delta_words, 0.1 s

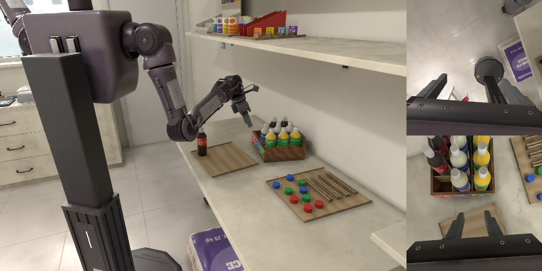R 196 459 1112, 37 93 6, 14 1 -99, 40. L -569 141 1333, 0 100 0, 96 0 -27, 110. Base. Camera 647, -2 42 91, 100 4 0

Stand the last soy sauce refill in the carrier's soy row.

R left 55 away 7 ccw 4 L right 0 tipaway 0 B500500500
